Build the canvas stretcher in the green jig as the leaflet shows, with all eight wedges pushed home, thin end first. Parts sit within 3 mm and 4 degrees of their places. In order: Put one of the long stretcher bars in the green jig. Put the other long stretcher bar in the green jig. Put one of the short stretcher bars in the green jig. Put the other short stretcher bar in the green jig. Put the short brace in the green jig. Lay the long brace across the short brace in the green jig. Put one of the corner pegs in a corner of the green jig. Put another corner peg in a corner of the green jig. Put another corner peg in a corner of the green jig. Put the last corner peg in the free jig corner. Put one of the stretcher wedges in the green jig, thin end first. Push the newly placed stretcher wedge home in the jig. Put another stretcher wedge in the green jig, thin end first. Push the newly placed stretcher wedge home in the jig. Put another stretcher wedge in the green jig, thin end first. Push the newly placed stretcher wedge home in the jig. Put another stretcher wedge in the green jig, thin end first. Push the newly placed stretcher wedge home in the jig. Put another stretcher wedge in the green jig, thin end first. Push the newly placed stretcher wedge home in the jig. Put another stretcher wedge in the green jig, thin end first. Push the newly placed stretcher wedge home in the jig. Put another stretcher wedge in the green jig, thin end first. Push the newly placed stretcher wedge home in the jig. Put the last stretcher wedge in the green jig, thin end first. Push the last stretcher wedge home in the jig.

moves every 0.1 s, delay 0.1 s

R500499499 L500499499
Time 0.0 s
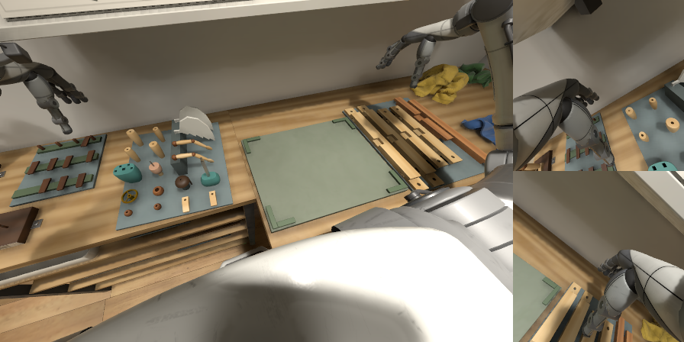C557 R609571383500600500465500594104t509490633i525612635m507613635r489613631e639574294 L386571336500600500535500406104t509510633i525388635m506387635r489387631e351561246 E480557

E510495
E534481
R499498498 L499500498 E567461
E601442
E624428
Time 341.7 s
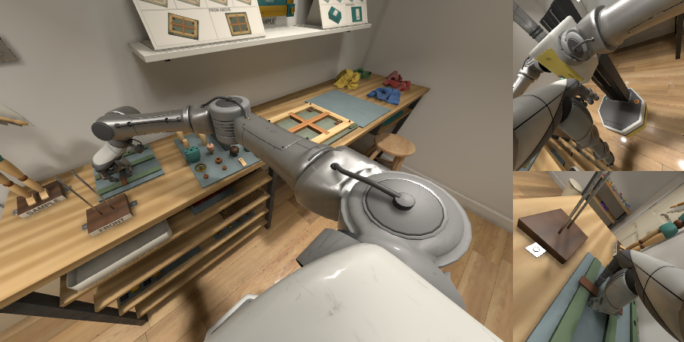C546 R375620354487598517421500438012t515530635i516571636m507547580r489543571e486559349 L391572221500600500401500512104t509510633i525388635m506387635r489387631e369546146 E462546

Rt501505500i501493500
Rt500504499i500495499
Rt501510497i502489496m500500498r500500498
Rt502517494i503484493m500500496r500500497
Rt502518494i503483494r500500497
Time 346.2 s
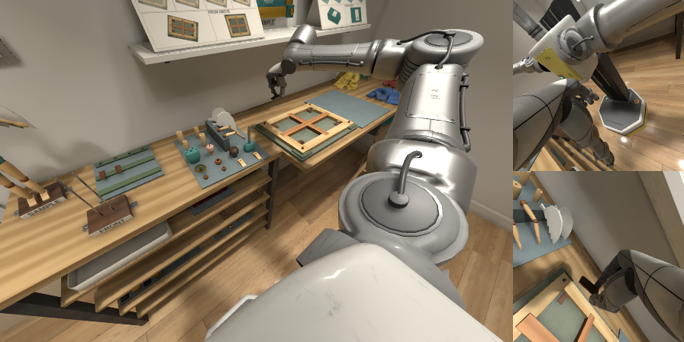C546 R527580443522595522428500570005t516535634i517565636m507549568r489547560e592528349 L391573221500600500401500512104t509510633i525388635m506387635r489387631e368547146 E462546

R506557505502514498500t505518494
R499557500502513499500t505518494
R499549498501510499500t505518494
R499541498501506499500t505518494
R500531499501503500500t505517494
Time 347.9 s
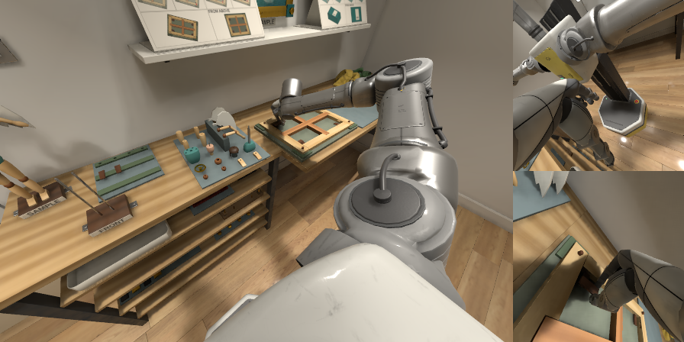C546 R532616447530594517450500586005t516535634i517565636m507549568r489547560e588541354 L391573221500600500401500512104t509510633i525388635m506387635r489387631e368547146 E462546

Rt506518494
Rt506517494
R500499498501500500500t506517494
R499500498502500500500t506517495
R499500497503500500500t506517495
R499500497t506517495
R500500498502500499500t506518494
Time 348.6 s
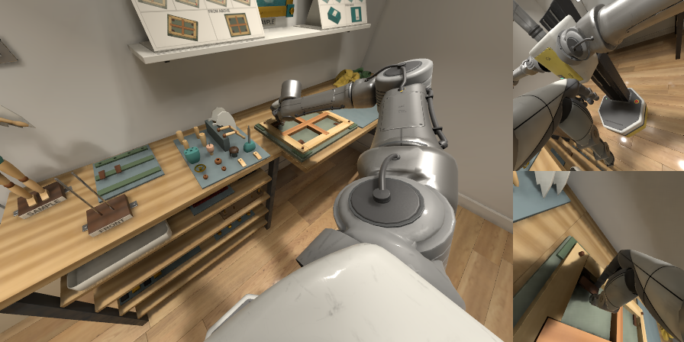C546 R531617447530594519450498586005t516535634i517565636m507549568r489547560e588541354 L391573221500600500401500512104t509510633i525388635m506387635r489387631e368547146 E462546

R499500498502500499500t506518494
R498500498502500500500t506518494
R498499497t506518495
R497499497t506517495
R497499497t506517495
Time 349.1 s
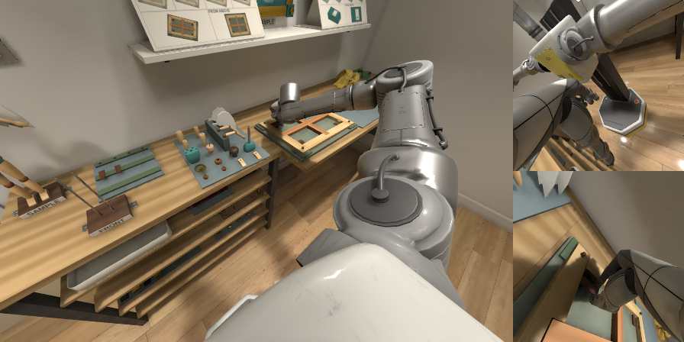C546 R530617446530593522450496586005t516536634i517565636m507549568r489547560e589542354 L391573221500600500401500512104t509510633i525388635m506387635r489387631e368547146 E462546

R496500497t506518494
R496500497t506518494
Rt506518494
Rt506518494
Rt506518494
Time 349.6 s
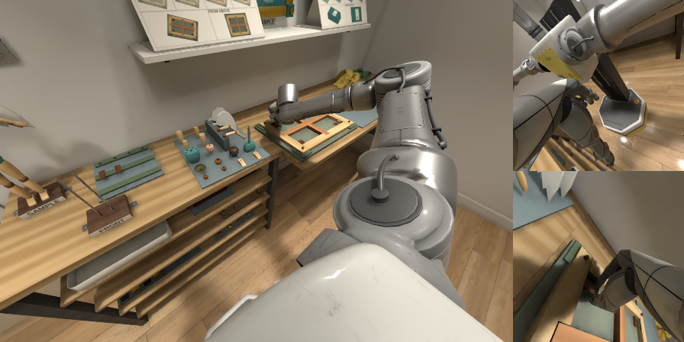C546 R529617445530593522450496586005t516536634i517565636m507549568r489547560e588542354 L391573221500600500401500512104t509510633i525388635m506387635r489387631e368547146 E462546

Rt506517494
Rt505513496i502487496
Rt502505499i501495499
Rt500499500i500501500
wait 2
Rt500499500i500501500
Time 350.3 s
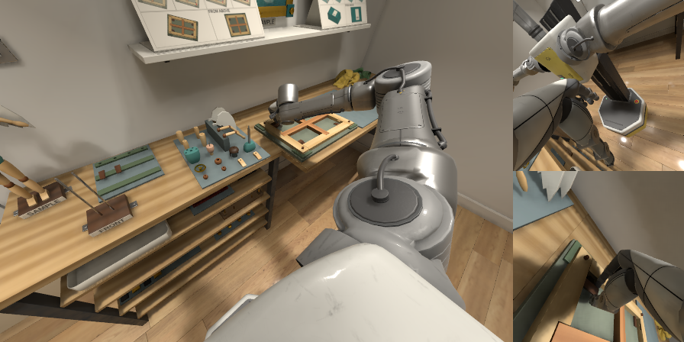C546 R529617445530593522450496586008t516534634i517567636m507549568r489547560e588542354 L391573221500600500401500512104t509510633i525388635m506387635r489387631e368547146 E462546

Rt500497500i500503500
Rt499495499i499505499m500499503r500499503
Rt499497500i499503500m500499504r500499506
Rt500499500m500499508r500499506
R501499499m499500505r500499505
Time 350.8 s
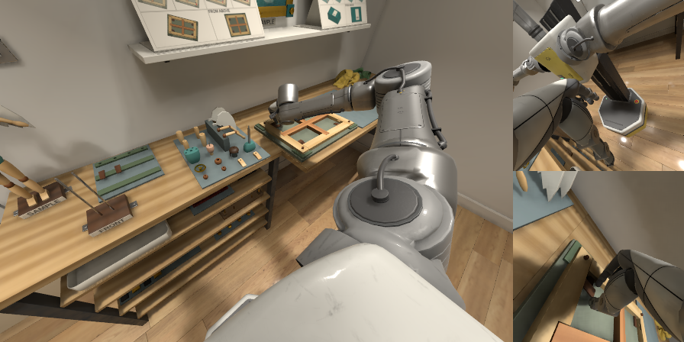C546 R529617445530593522450496586014t515529634i516571635m507548570r489546564e588542354 L391573221500600500401500512104t509510633i525388635m506387635r489387631e368547146 E462546

R504499501m499500504r500498504
R507499503i500499499m500500502r500498504
R509499504m500500502e498497501
R510499504499500501500m500500502
R509499501496499506500m500500502
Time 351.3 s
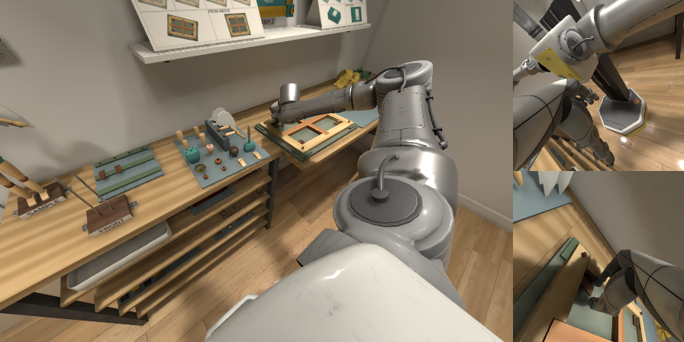C546 R531617446530593522450496586013t515530634i516571635m507547577r489543571e589542354 L391573221500600500401500512104t509510633i525388635m506387635r489387631e368547146 E462546

R508499497492499512500m500500502
R508499495489499515500m500500502
R508499495489499516500
R507499495489498516500
R507499496489498516500
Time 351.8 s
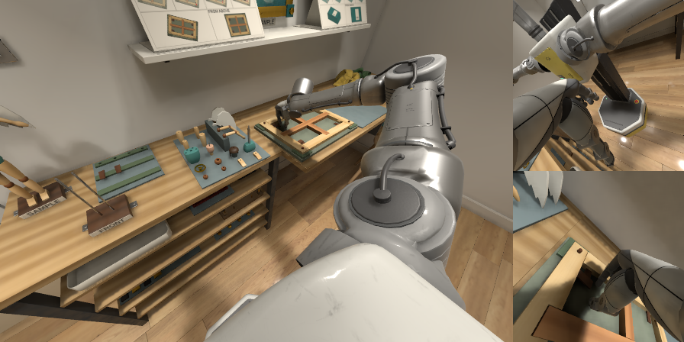C546 R534618445511599508449499586013t515530634i516571635m507547580r489543571e592539352 L391573221500600500401500512104t509510633i525388635m506387635r489387631e368547146 E462546

R507499496489499516500
R506500495490499515500
R503499496494499510500
hold
R500499498499500500500
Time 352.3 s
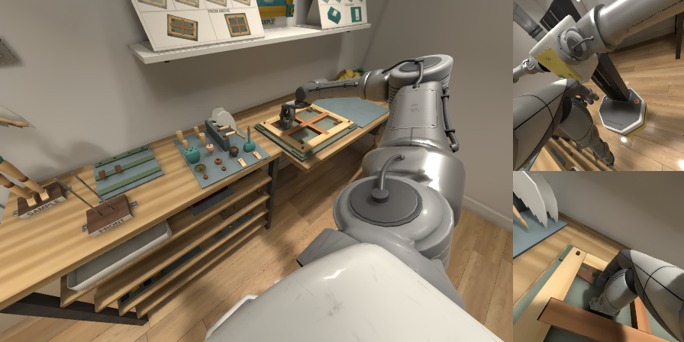C546 R536618443485599492447499585013t515530634i516571635m507547580r489543571e593539351 L391573221500600500401500512104t509510633i525388635m506387635r489387631e368547146 E462546

hold
hold
R498499499
R496499498501500500500
R495498498
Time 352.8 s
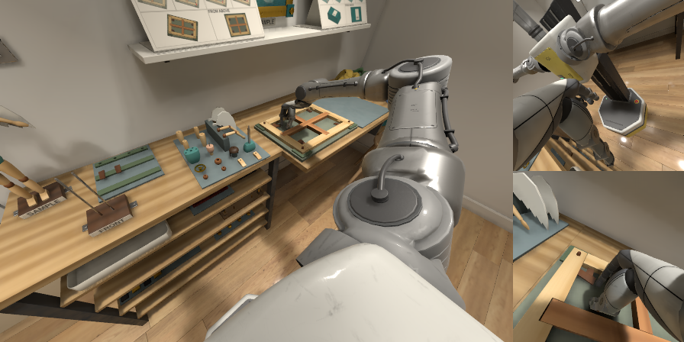C546 R536618442485599491447500585013t515530634i516571635m507547580r489543571e593539351 L391573221500600500401500512104t509510633i525388635m506387635r489387631e368547146 E462546

R495498499
R495498499
R496498498
R495497498
R494497497
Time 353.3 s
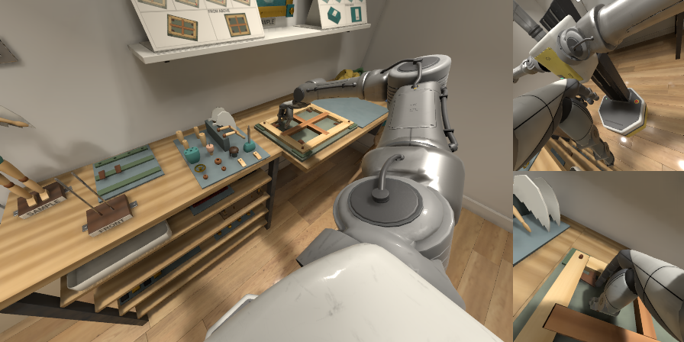C546 R533618442485599492447499585013t515530634i516571635m507547580r489543571e592539351 L391573221500600500401500512104t509510633i525388635m506387635r489387631e368547146 E462546

R495498497i500500501
R497498497
R499499498
hold
hold
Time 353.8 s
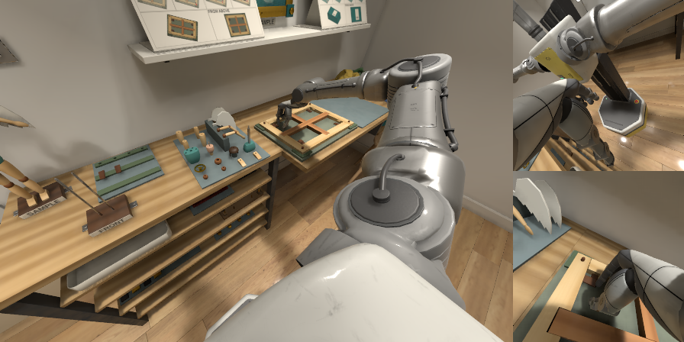C546 R532617442485599492447499585013t515530634i516571636m507547580r489543571e592538351 L391573221500600500401500512104t509510633i525388635m506387635r489387631e368547146 E462546

hold
R502498501t501503500i501494499
R504496502t501505500i501493499
R504488502i501493500
R502477500t501504500i500497500
R501463499501497499500t501504500e501486497
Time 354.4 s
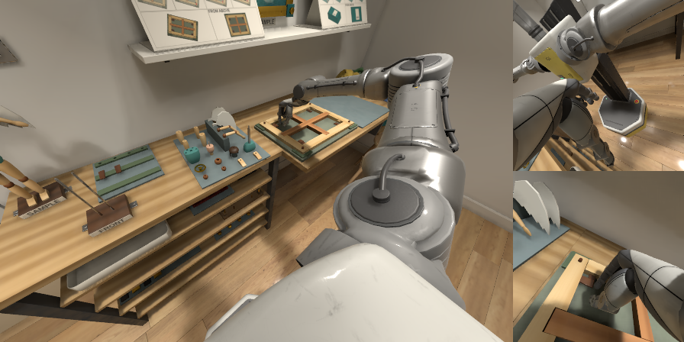C546 R533614442485599492447499585005t516534634i517564636m507547580r489543571e592538351 L391573221500600500401500512104t509510633i525388635m506387635r489387631e368547146 E462546

R500453499501494498500t500503499i500496499
R500443499502492498500t500500501i499500500
R497440497502489497500t500501500i500499500
R488442491503487496500t500508498i501493498m500500498r500500498
R476451483503486496500t500501500i500501500m500500501r500500501
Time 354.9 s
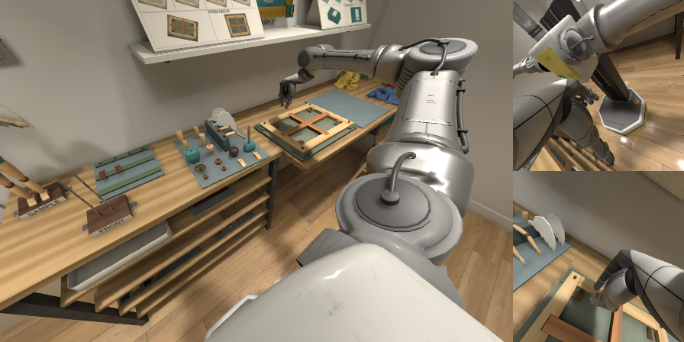C546 R532588442490599493436499577001t516538634i517562635m507547580r489543571e594531349 L391573221500600500401500512104t509510633i525388635m506387635r489387631e368547146 E462546

R462470474503487496500m500500501r500500501
R451488467503488496500r500500501e494493502
R446498463503488497500e492495504
R446499462503488498500e490498506
R446500463504488498500e487500508
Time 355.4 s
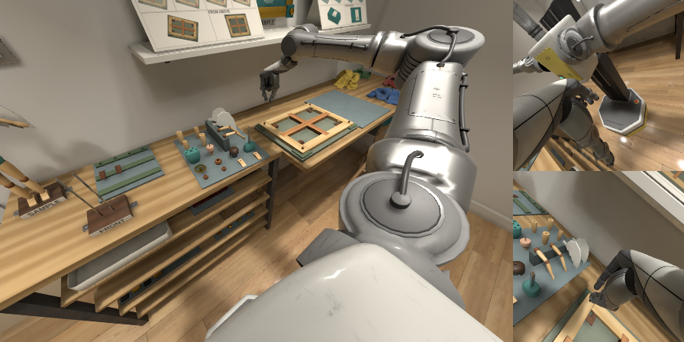C546 R510578427498600498420500560001t516538634i517563635m507547580r489543572e592526349 L391573221500600500401500512104t509510633i525388635m506387635r489387631e368547146 E462546

R446499463504488498500
R446500462503488498500
R447499462503489498500
R447500463504489498500
R447499463504488499500e470500514
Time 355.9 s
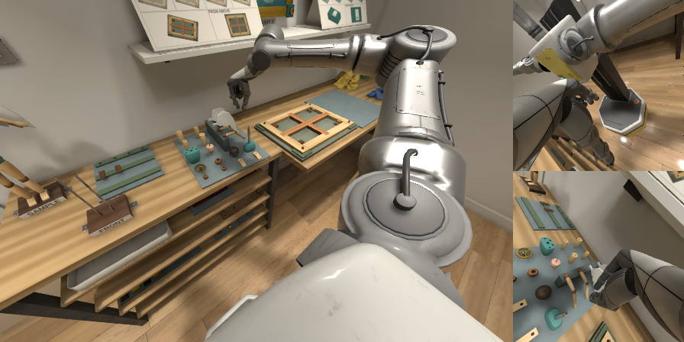C546 R482578408503600506409500542001t516538634i517563635m507547580r489543572e583527354 L391573221500600500401500512104t509510633i525388635m506387635r489387631e368547146 E462546

R447499463504488499500
R448499463504488499500
R447500463504488499500
R447500463504488500500
R448499463504488500500e457500510
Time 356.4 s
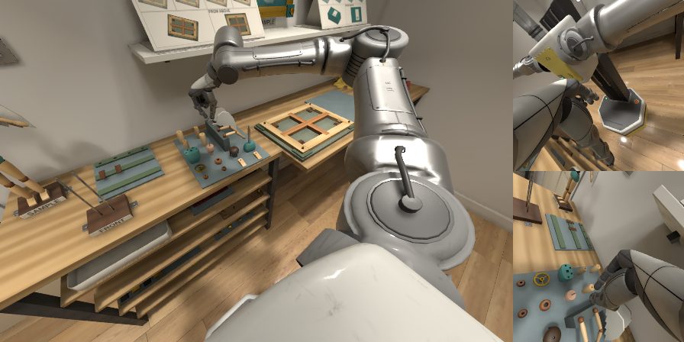C546 R454578390503599514402500522001t516538634i517563635m507547580r489543572e566527361 L391573221500600500401500512104t509510633i525388635m506387635r489387631e368547146 E462546

R448499463505488500500
R448499463505489500500
R448500463504489500500
R448500463504488500500e449502501
R448499463505488501500e449501498
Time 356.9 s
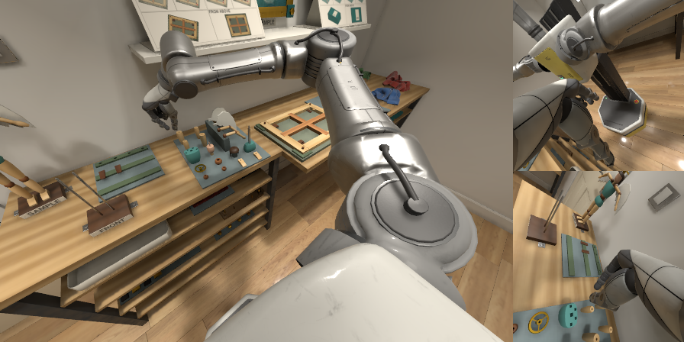C546 R426578371501598522400501501001t516538634i517563635m507547580r489543572e542528365 L391573221500600500401500512104t509510633i525388635m506387635r489387631e369547146 E462546

R449498463505488502500e449502495
R449500463504488501500e448504492
R449500464505488501500e447502488
R449501465505488502500e447503485
R450508470505487502500
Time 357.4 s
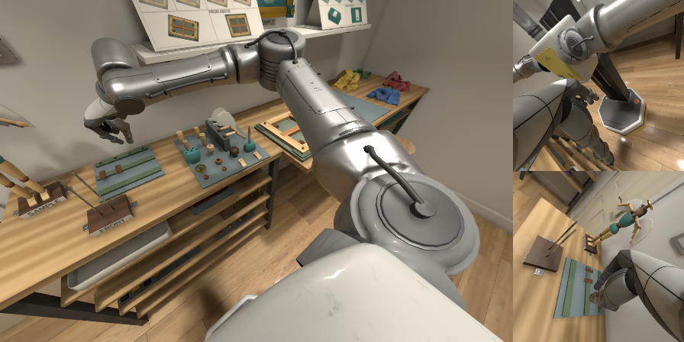C546 R398578352495595530402501479001t516538634i517563635m507547580r489543572e515528361 L391573221500600500401500512104t509510633i525388635m506387635r489387631e369547146 E462546

R453518477505487503500
R465535494505487503500
R476549511505486503500
R482554525505486503500e487536497
R481550531505487504500e484534494
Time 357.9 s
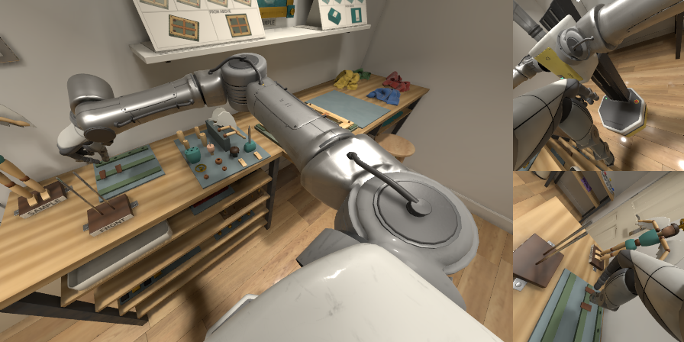C546 R378595347484592535410501456001t516538634i517563635m507547580r489543572e495538355 L391573221500600500401500512104t509510633i525388635m506387635r489387631e369547146 E462546

R478536534504488504500e480528490
R476523536504489503500
R479516533503492503500
R484516526502494503500
R492515517
